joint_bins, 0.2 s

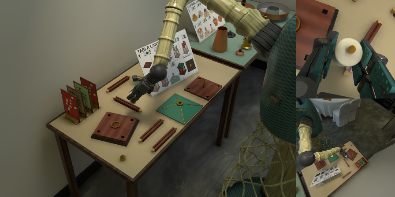R joints 140 68 -2 124 31 54 118, 588 -580 139, 46 -39 -79, -64 -77 1, 35. Torso joints 734. Base. Camera 1037 708 1222, -30 -72 -63, -92 39 -1

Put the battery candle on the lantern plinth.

116 113 144 124 129 111 117 57 128 128 128 128
